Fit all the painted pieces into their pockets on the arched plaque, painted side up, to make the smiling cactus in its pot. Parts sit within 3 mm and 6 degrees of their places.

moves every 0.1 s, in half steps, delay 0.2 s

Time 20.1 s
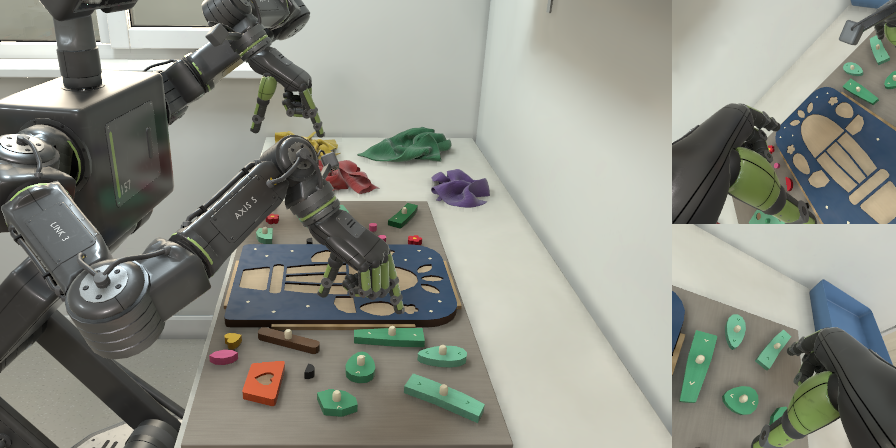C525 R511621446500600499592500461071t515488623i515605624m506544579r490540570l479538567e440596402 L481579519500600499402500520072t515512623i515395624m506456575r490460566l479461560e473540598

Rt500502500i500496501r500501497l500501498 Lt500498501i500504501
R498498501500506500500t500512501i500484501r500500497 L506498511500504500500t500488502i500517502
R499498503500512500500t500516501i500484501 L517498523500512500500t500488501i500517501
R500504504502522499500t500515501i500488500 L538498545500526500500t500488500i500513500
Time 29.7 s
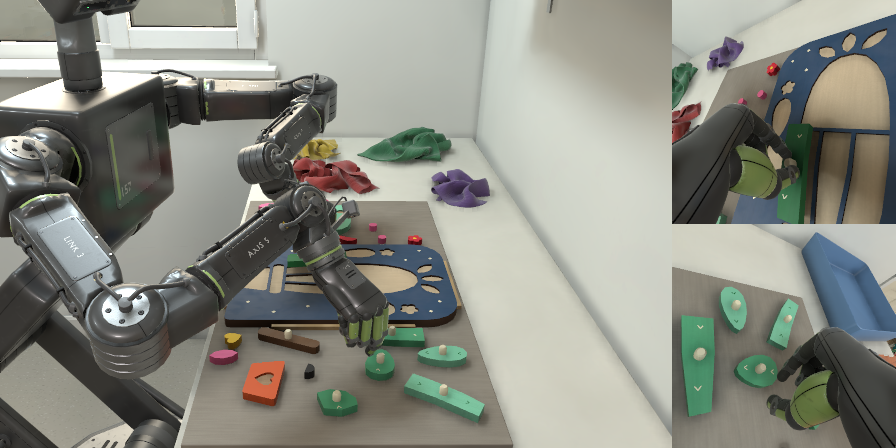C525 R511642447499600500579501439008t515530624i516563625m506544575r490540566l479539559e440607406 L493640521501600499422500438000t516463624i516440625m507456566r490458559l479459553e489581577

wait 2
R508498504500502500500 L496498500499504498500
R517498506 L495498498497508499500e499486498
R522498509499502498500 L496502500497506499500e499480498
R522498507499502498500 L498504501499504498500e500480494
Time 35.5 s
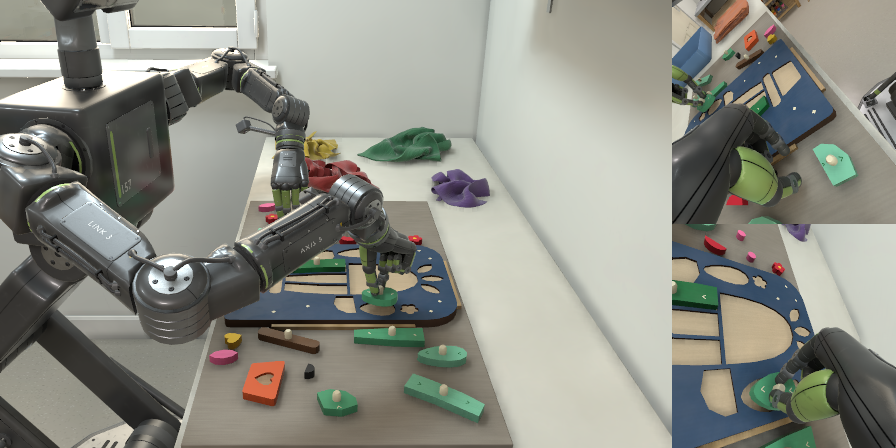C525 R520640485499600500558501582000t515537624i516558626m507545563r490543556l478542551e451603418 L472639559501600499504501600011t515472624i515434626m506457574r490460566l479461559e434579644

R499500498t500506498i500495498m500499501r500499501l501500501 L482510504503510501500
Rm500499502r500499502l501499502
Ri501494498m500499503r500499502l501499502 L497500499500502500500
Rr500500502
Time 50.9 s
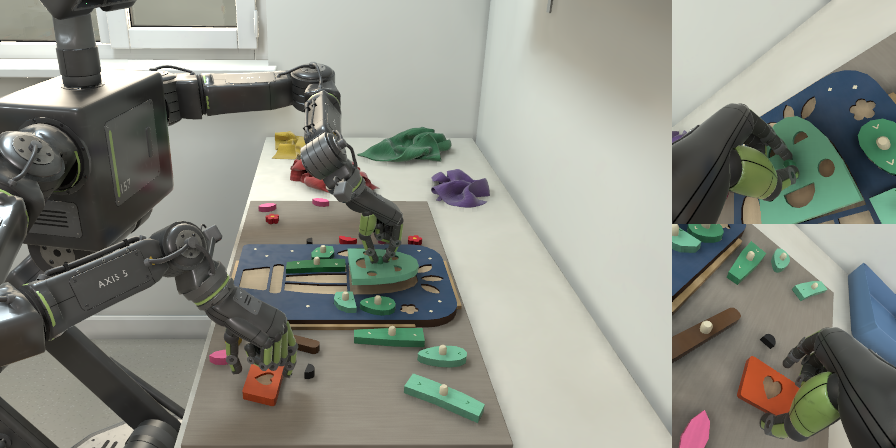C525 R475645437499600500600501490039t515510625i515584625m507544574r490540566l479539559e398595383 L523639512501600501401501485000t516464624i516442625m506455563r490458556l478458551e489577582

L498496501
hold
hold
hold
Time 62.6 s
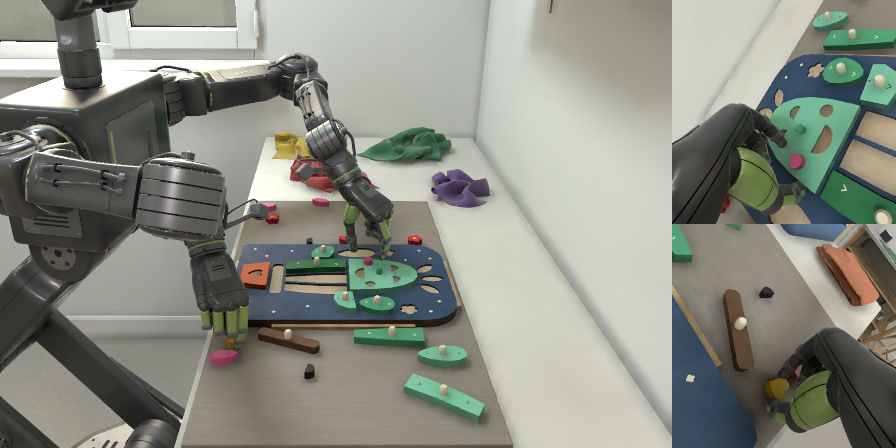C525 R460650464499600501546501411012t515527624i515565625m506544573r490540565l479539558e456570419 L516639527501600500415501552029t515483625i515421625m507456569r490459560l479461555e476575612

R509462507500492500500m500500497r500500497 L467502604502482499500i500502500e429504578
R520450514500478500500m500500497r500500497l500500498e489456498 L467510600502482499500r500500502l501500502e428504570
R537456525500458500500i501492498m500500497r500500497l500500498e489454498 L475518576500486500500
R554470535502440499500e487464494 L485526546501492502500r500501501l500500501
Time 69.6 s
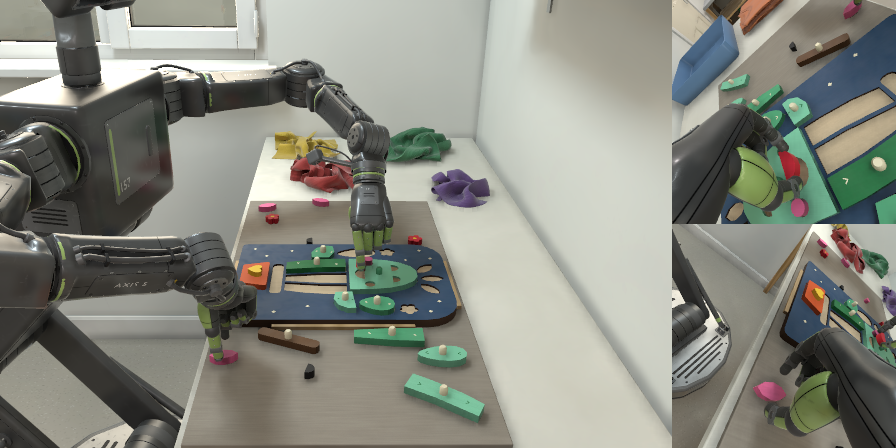C525 R458645452501600500505500600022t515521624i515573625m507544574r490540566l478539560e405571383 L514639512502600499498501600019t515476624i515430625m506455563r490458556l478458551e482578602

hold
hold
R497504499t500502500i500498500 L496502501
R499510498t501507499i501494499m500500498r500500498l501500498 L497508503501498502500
R499514498500502500500t500502500i500498500m499500500r500499500l501500500e499512498 L497512503
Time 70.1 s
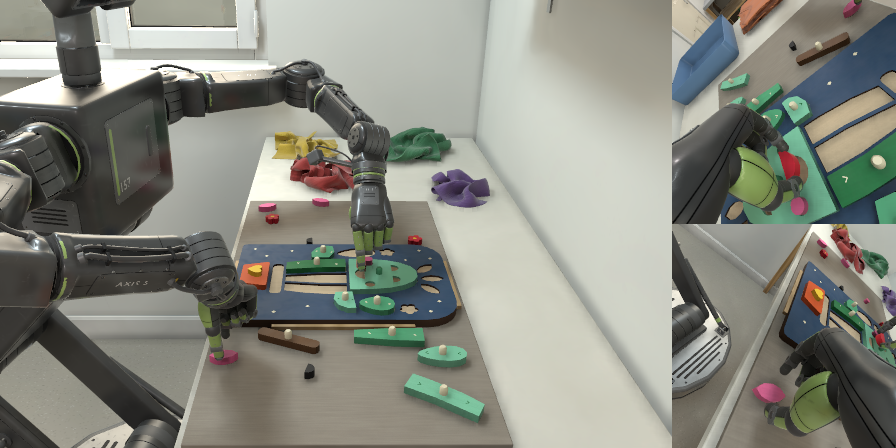C525 R458645453501600500505500600022t515521624i515573625m507544574r490540566l478539560e406571383 L514640513502600499498501600019t515476624i515430625m506455563r490458556l478458551e482578602

R500516500t500505499i500495499m500500499r500500499l500500499e499520498 L496514501
R500514500t499500500i499500500m500500501r500500501l500500501e502510499 L498512501
R498510501t500505499i500495499m500500499r500500499l500500499e502504499 L499508503
R499504503t500499500i500500501m500500501r500500501l500500501 L499504503
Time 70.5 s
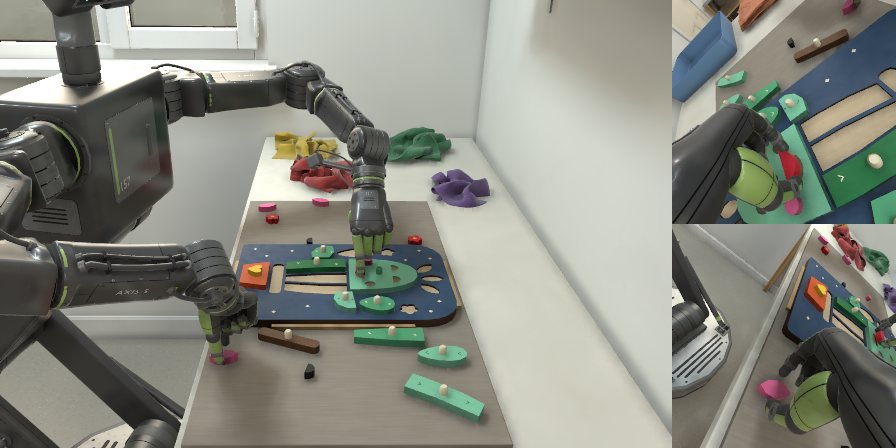C525 R458648452501600500506500600014t515526624i516568625m506544573r490540565l479539559e406574383 L514643513501600500497500600019t515476624i515430625m506455563r490458556l478458551e482580602

Rt501504499i501496499m500500499r500500499l500500499 L498504501
R498498501t500497501i499502501m500500502r500500501l500500501 L498502501
hold
hold
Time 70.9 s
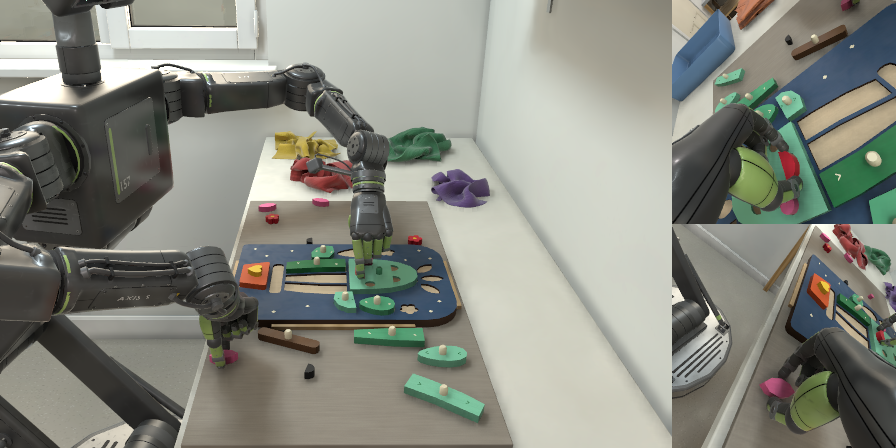C525 R458650452501600500506500600011t515528623i516566625m506543573r490540565l478539559e406575383 L514644513501600500498500600019t515476624i515430625m506455563r490458556l478458551e482580602

hold
R499498503t500505500i500493500 Lt501493499i501507499
L499500503t500498500i500502500
R499498503t500505500i501492499 Lt500501500i500499500
R499498503t500501500i501495499 Lt500503500i500497500
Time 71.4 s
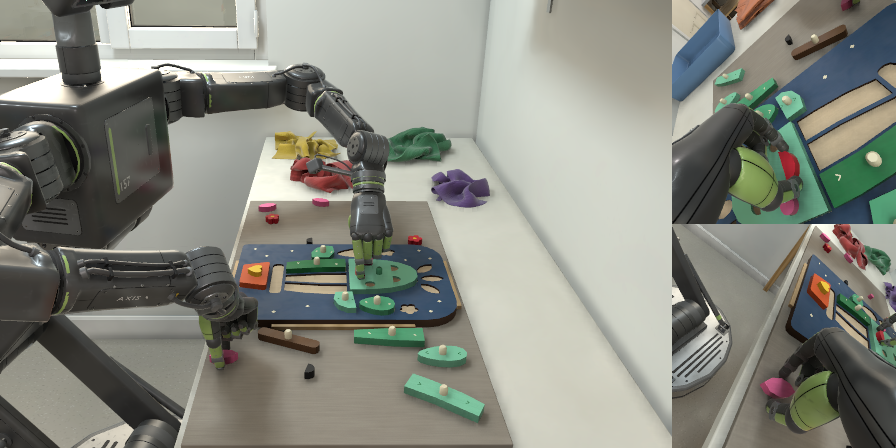C525 R458650452501600500506500600011t515528624i515565626m506543575r490540566l478539560e406575383 L514644513501600500498500600019t515476624i515430625m506455563r490458556l478458551e482580602

Rt500504499i501494498m500500499r500500499 L498492501t500505500i500495500
R499496503t501509497i501491497m500500497r500500497l501500497 L498482505t500508500i500493500m500501505r500500503l501502502
R498490501 L493472528500502500500t500506500i500495500m500502507r500501504l501503503
R499478503t501509498m500500497r500500497 L485468557500504500500t500503500i500498500m500502507r500502507l501502506
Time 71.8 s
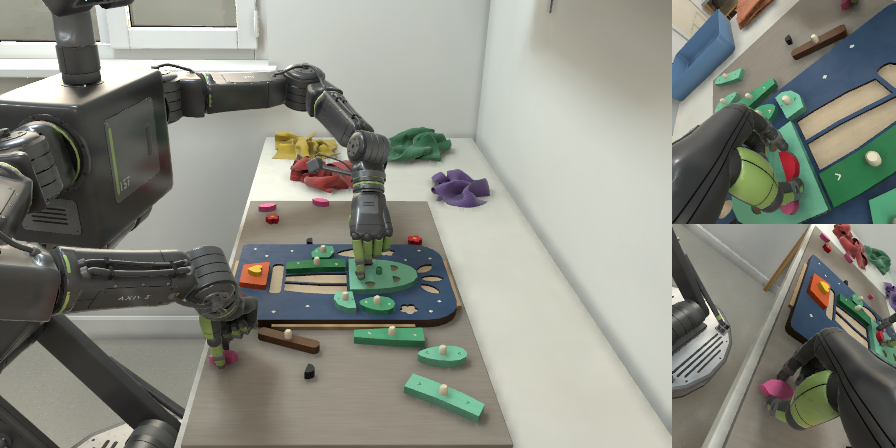C525 R458650452501600500506500600009t515529625i516561625m506544574r490540566l478539559e406574383 L514643513501600500498500600025t515480624i515425625m506455563r490458556l478458551e482579602

R502462506m500500497r500500497l501501497 L478478589500504500500m500500506r500500504l500501505
R512450510498504501500m500500497r500500497 L474492614500506500500m500500504r500500503
R542454527498516501500m500500497r500500497l500500498 L474498623500506500500m500500503r500500502l500500502e434502585
R573466545500526500500m500500497r500500497l500500498e568470522 L473498621500506500500r500500502e429498578
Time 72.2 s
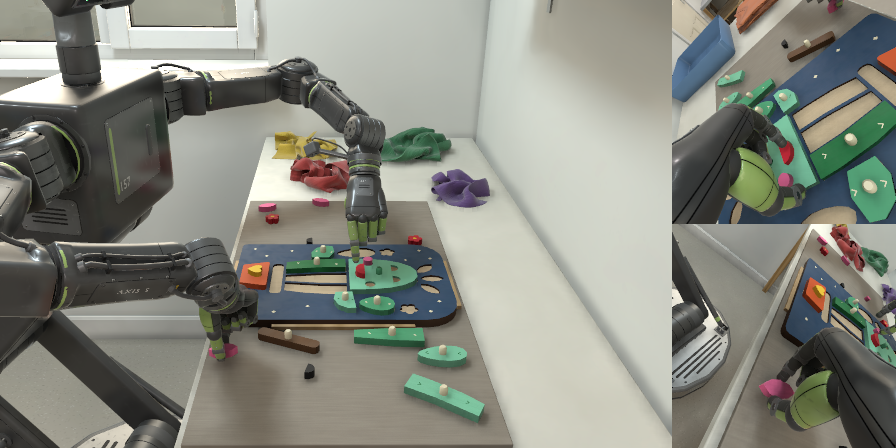C525 R459644452501600500507500600008t515529624i515561625m507544570r490540561l479540555e406573383 L511639528501600500500500600030t515485624i515422625m506457572r490459563l479461557e473579617

R593482555500530500500e592468536 L475500621500506500500r500500502l501500502e424500571
R602494560500534500500m500500497r500501498l500501498e598472544 L475500621500506500500
R604500561500536500500e597476553 L473498621501506502500r500501501
R604500561499536498500m500500497e591474560 L470496620501508502500
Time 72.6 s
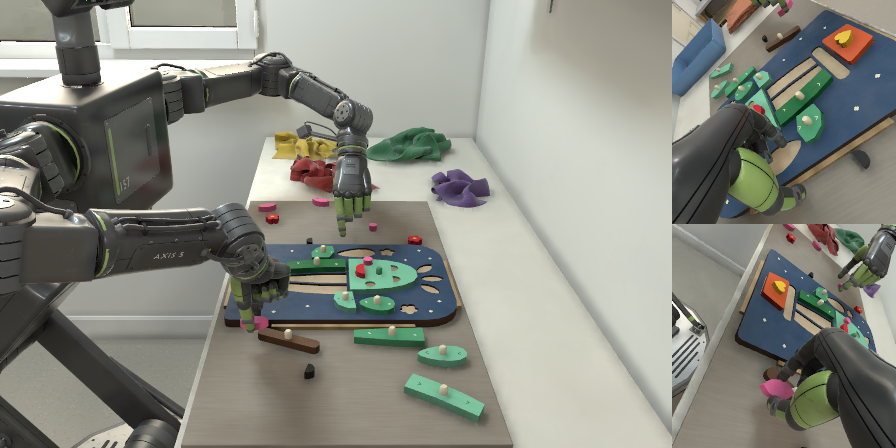C525 R473638461500600500523500597008t515529624i515561625m507544567r490540559l479540553e418568387 L506639551502600500504500600030t515485624i515422625m506457574r490459565l479461559e461579630

R603500559499536498500m500501498r499501499l500501499e589474571 L472498619500508500500
R603500559501536497500e583474578 L472498619500506500500
R606500561501536497500e577478584 L472498619502506499500
R607500558499536498500i501492498m500500499r500502499e571482593 L474498614502506499500
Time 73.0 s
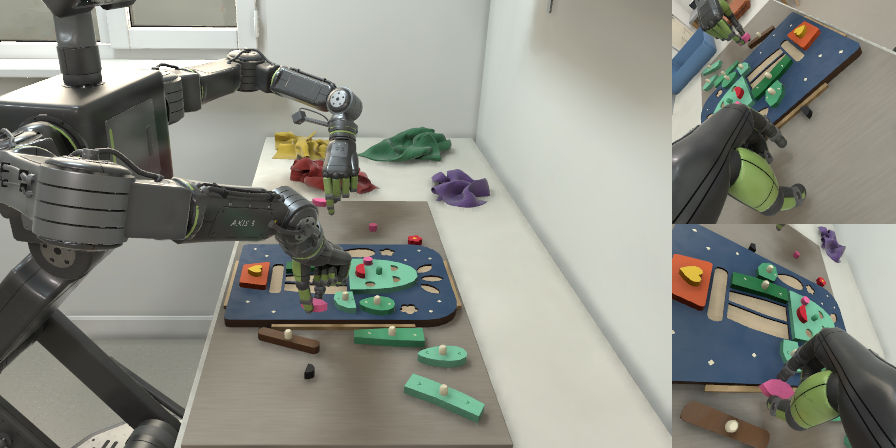C525 R499638476499600499551501586008t515529624i515561625m507545563r490541557l478541551e443561405 L499639581502600500509500600030t515485624i515422625m506457574r490460566l479461560e439579642

R607500558499536498500e565488599 L478504596
R607498558499536498500 L483508575501504502500
R605498559499536498500e554524599 L488510543
R602500556501534497500e547548591 L496510517
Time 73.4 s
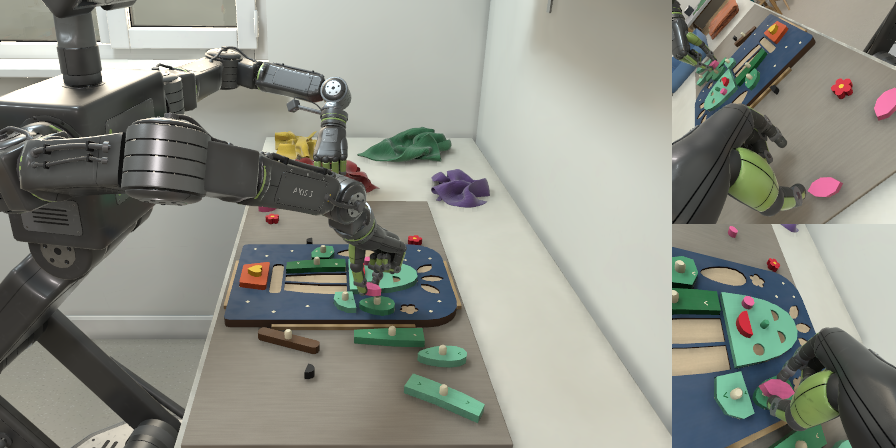C525 R520638488499600500569501572008t515530624i515562625m507545563r490543556l478542551e455559421 L494639603502600500512500599030t515485624i515422625m506457574r490460566l479461560e430579645

R583512544501530497500e535550581 L498506501502500499500
R559520531499522498500
R532518516499512498500
R510514503 L497496499
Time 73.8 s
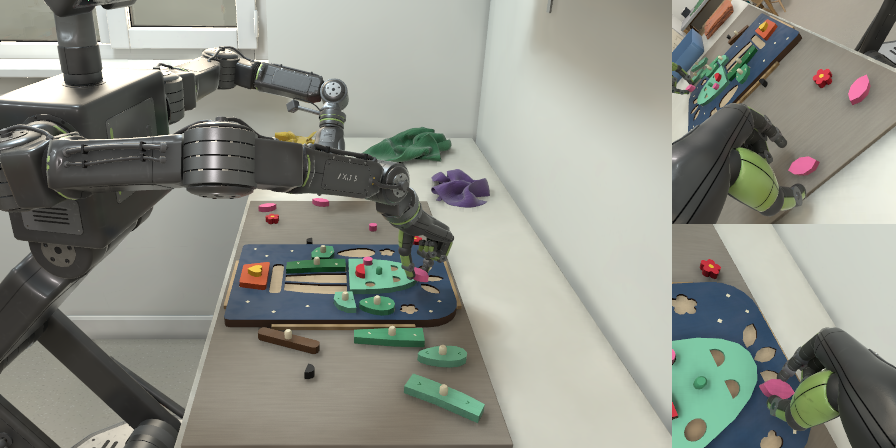C525 R541639500499600500585501553008t515530624i515562626m507545562r490543556l478542551e465567441 L493642609501600500514500599030t515485624i515422625m506457574r490460566l479461560e429579645

R499508496
R497502497499500498500
hold
hold
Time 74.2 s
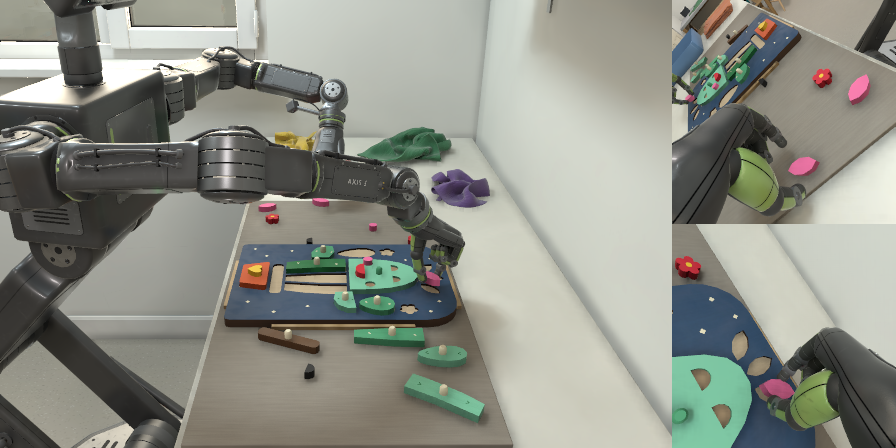C525 R546643502500600500587500549008t515530624i515562626m507545562r490543556l478542551e467571446 L492642609502600500514499599030t515485624i515422625m506457574r490460566l479461560e428579645

hold
hold
R497498497 L497496497
R496498495 L496496495
hold
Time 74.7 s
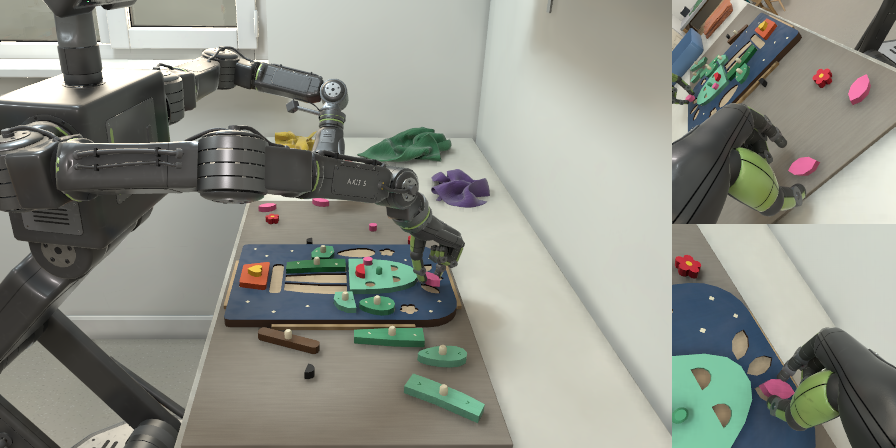C525 R546643502500600500587500549008t515530624i515562626m507545562r490543556l478542551e467571446 L492642609502600500514499599030t515485624i515422625m506457574r490460566l479461560e428579645

hold
L499498498
hold
R499500498 L497502499500498500500t500495500i500505500
R501504497500502500500 L495506498500494500500
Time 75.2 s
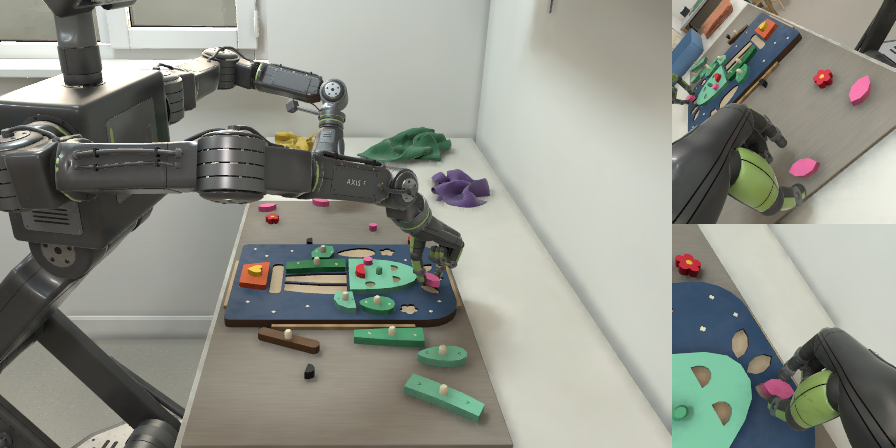C525 R545643502500600500587500549008t515530624i515562626m507545562r490543556l478542551e467571446 L492642608502600500514499599030t515485624i515422625m506457574r490460566l479461560e428579645

R499506498 L495512498500492500500t500495500i500505500
R497508499498502501500 L496520500500494500500t500496500i500504500
R497508499 L497524499500496500500t500496500i500504500
R497506499500500500500 L497522499t500496500i500504500
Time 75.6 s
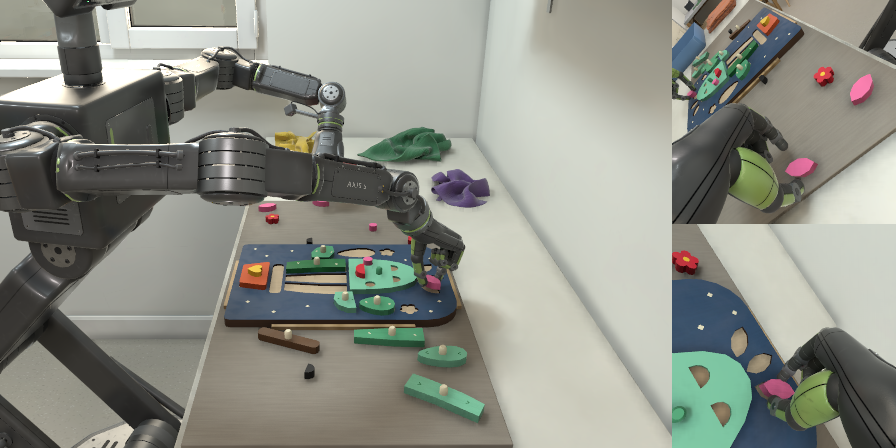C525 R546645502500600499588501547008t515530624i515562626m507545562r490543556l478542551e467572447 L492645608501600500509499600022t515479624i515428625m506457574r490460566l479461560e428579646

R497506499 L497518497l500500499
R497504499 L497512497t500493499i500507499m500500497r500500497l500500498
R497502499 L499504498t500498500i500502500m500499500r500501500l500499500
L499500498t500501500i500499500m500500501r500500501l500500501
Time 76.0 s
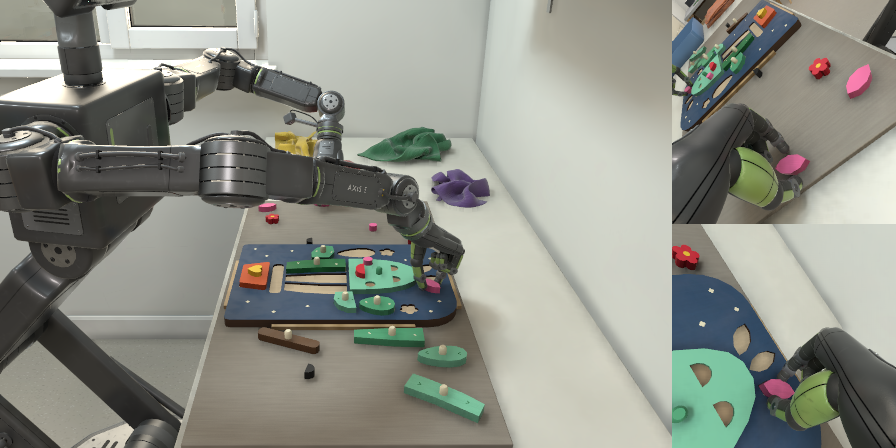C525 R546646502500600499588501547008t515529624i515561625m507545562r490543556l478542551e467573447 L492649608501600501509499600016t515475624i516431625m506457574r490460566l479461559e428579645

Lm500500502
hold
hold
Rt501505499i501496499 L498496501t500495500i500504500
R497500497t500501500i500501500
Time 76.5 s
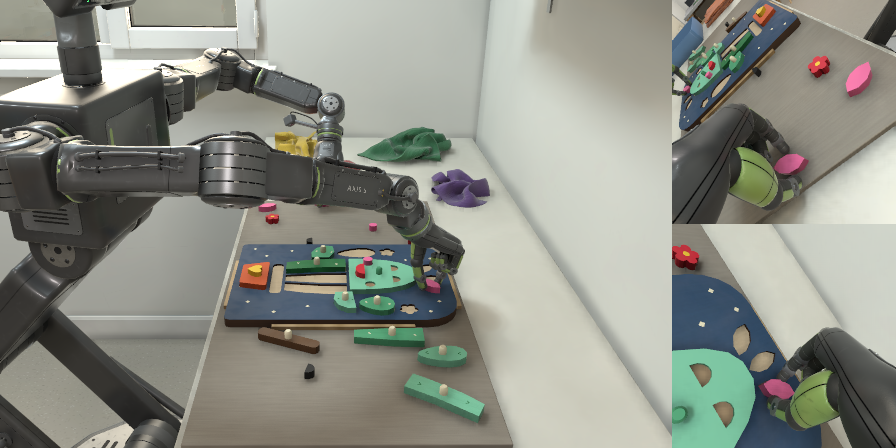C525 R546646502500600499588501547008t515529624i515561625m507545562r490543556l478542551e467573447 L492650608501600501509499600015t515475624i516432625m506457574r490460566l478461560e429579645

Rt500498500i500502500 Li500504500
R497498499t500496500i500504500 L497498499t500496500i500504500
R497490499t500494500i499509500m500500502r500499502l500499501 Li500504500
R497480497i499510500m500499507r500500504l500500503 Lt500499500i500502500
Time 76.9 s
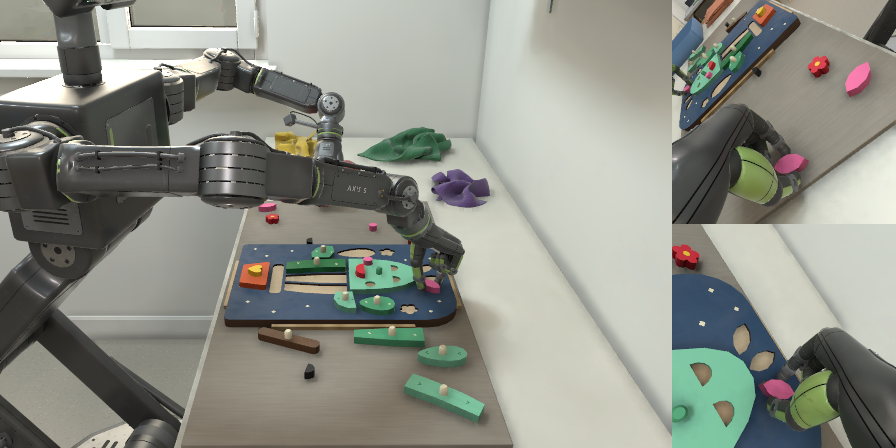C525 R546646502500600499588501547011t515527625i516562625m507545562r490543556l478542551e467573447 L492650609501600501509499600009t515470624i516435625m506457574r490460566l478461560e429579645

R489464483500502500500t500499500i500505500m500498508r500499503l500499503 Lt500495498i500505498m500500498r500500498l500500498
R475456462500504500500m499499507r500498506l501498506 L497496499t501492497i501508497m500500497r500500497l501500497
R458468428500506500500i500499500m499500505r500498505e473462423 L497488499m500500497r500500497
R442488402500508500500m500500502r500499505l500500503 L497478497t500492498i501508498m500500497r500500497l501499497
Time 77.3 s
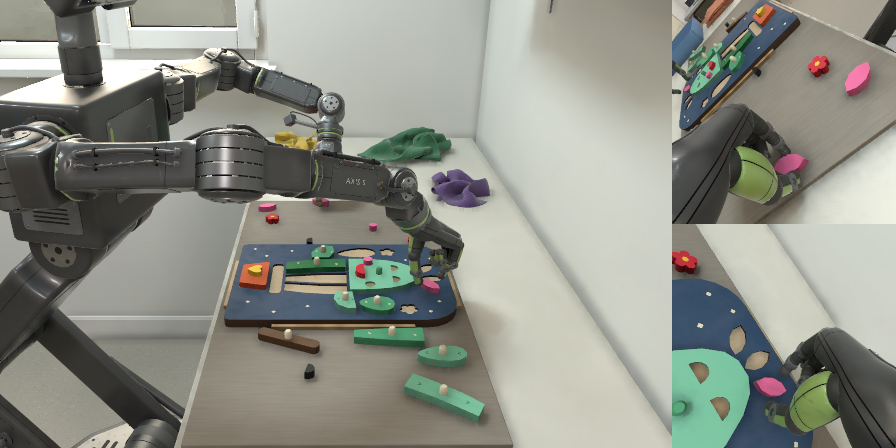C525 R545641499500600499588501547019t515523625i515571625m507543570r490542560l478541554e466570445 L492650609501600500509499600008t515470624i515437625m506457573r490460565l478461559e428579645

R436498392502510499500i500499500m500501502r500500502l500500502 L500462494m500500497r500500497
R437498395502510499500r500500502 L505450485m500500497r500500497l501499498
R445504410500510500500i500499500 L521452460502496499500m500500497r500500497l500500498
R457510431500508500500m500500501 L540464430503492501500
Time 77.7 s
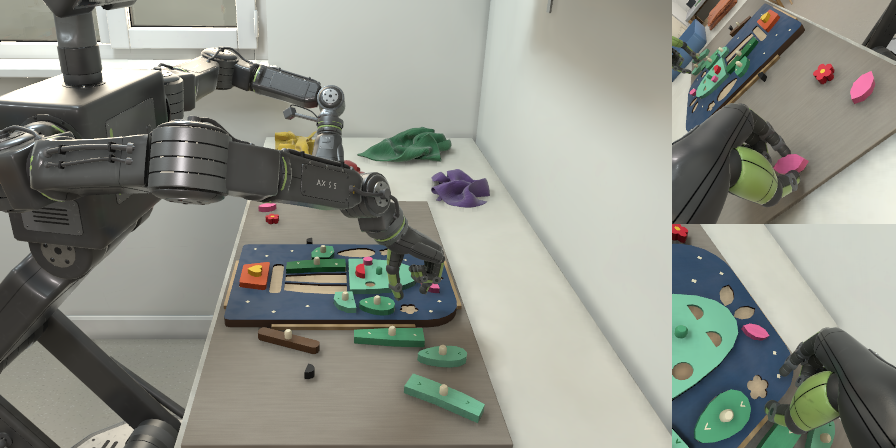C525 R533639479500600500591500541018t515524625i515571625m506543573r490540565l478539559e458562425 L492644608501600500509499600007t515469624i515437625m506456569r490460561l479460555e428579646

R474514459e478514465 L551480408501490502500t501492498m500500497r500499497l500500498
R489514483e492518484 L556492400500490500500
R496508495e501512497 L558498397499490498500m500500497l500499498
L557498395499490498500
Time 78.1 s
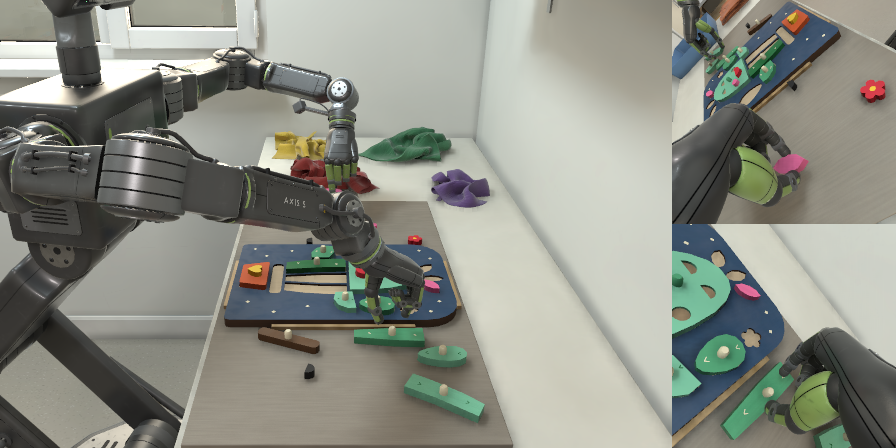C525 R525641466501600500593500536018t515524625i515570625m506543574r490540566l478539559e449561412 L502638592501600501503499600007t515469624i515437625m506456566r490459558l479460553e436579643

L557496395499490498500m500499498r500499499l500499499e583496454
L557496395499488498500e582496446
L557496395499488498500e578496441
L557498395499490498500r499498499l500499500e575498433
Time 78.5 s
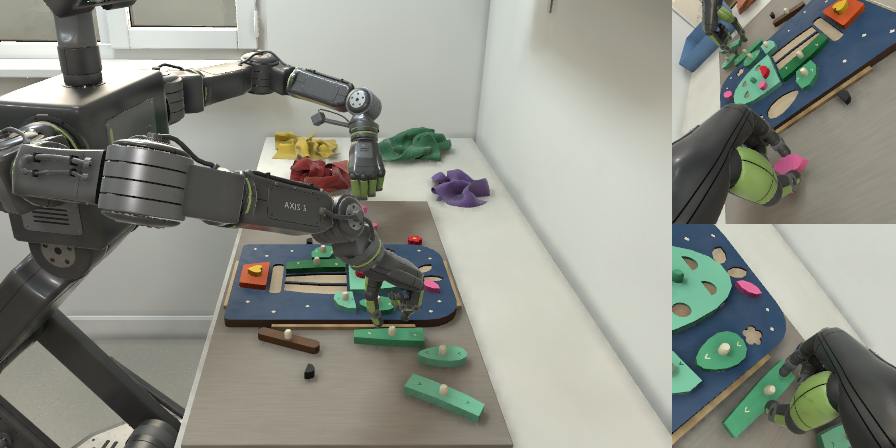C525 R525642466500600500593500537018t515524625i515570625m506543574r490540566l478539559e449562411 L515638569501600501495499600008t515469624i515437625m506456563r490459556l478459551e454579635

L558498397499490498500e574498425
L558498397500488500500
L557498395500488500500
L557498395499490498500
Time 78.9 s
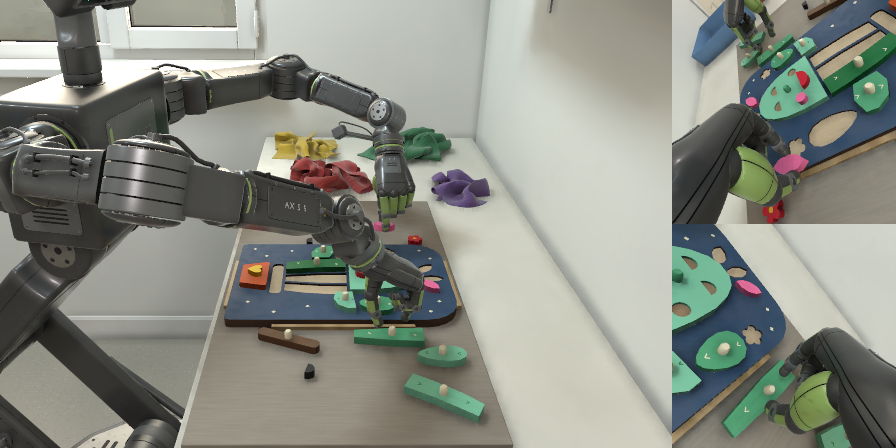C525 R525642466500600500593500537018t515524625i515570625m506543574r490540566l478539559e449562411 L529638546501600501487499599008t515469624i515437625m506455563r490457556l478458551e471578620

L556498398499490498500
L555500402499490498500e544500396
L544508419499492498500
L530516444501494497500
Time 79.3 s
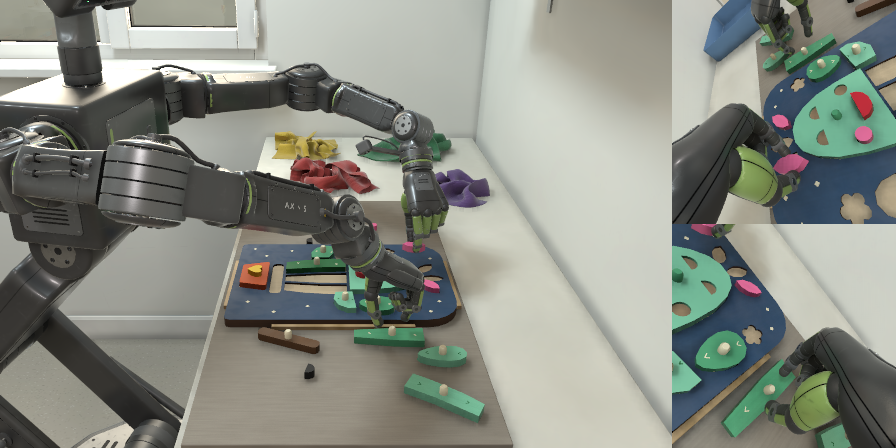C525 R525642466500600500593500537018t515524625i515570625m506543574r490540566l478539559e449562411 L544638521500600500478500598008t515469624i515437625m506455563r490457556l478458551e486579594

L515518473
L505514492499498498500
hold
hold
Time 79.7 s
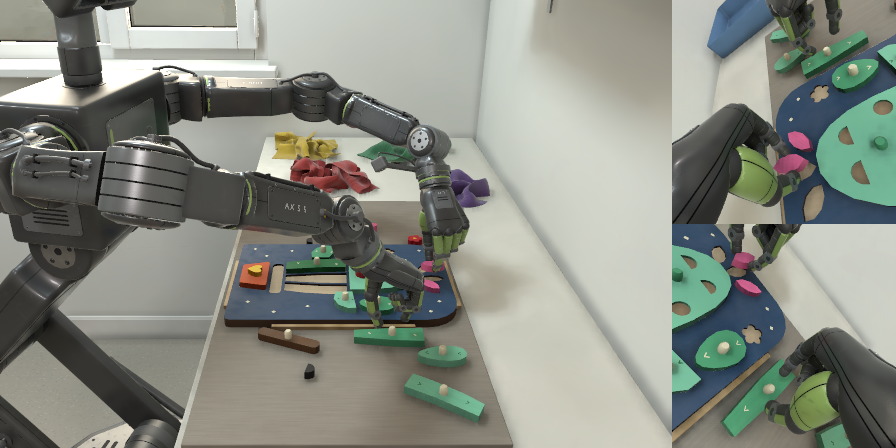C525 R525642466500600500593500537018t515524625i515570625m506543574r490540566l478539559e449562411 L548642513501600501476499597008t515469624i515437625m506455563r490457556l478458551e488581584

L496498501
hold
hold
hold
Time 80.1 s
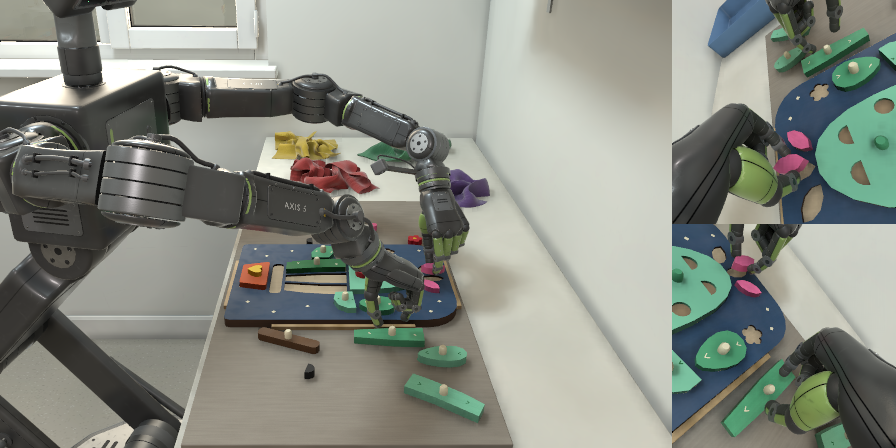C525 R525642466500600500593500537018t515524625i515570625m506543574r490540566l478539559e449562411 L548642513502600501475500597008t515469624i515437625m506455563r490457556l478458551e488582584

R499498503 L499498503
L497498503
L497498503
hold
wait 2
